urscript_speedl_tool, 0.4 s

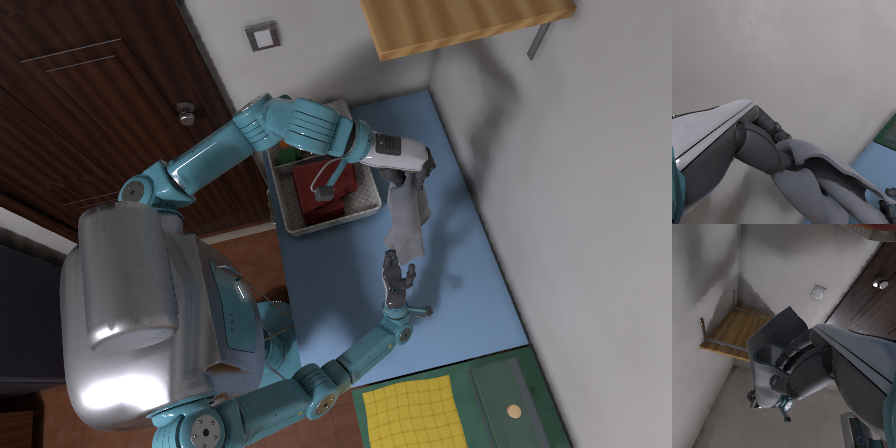R 102 931 269, 31 -94 16, -47 0 89, 17, tips 16 34 123, 21 63 124, 4 67 125. L 93 632 326, 34 94 -1, -94 34 2, 3, tips 12 -31 125, 22 -50 125, 2 -50 126. Base. Camera 2044, -7 93 37, 100 7 0

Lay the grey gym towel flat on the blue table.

speedl(in_tool([-0.002, -0.001, 0.025, 0.00, 0.00, 0.00]), a=5) # right
rq_move(180) # right
set_thumb([0.000, 0.000, 0.000]) # right
set_index([0.000, 0.000, 0.000]) # right
set_middle([0.000, 0.000, 0.000]) # right
speedl(in_tool([0.000, 0.000, 0.000, 0.00, 0.00, 0.00]), a=5) # left
rq_move(255) # left
set_thumb([0.000, 0.000, 0.000]) # left
set_index([0.000, 0.000, 0.000]) # left
set_middle([0.000, 0.000, 0.000]) # left
set_base([0.000, 0.000, 0.000])
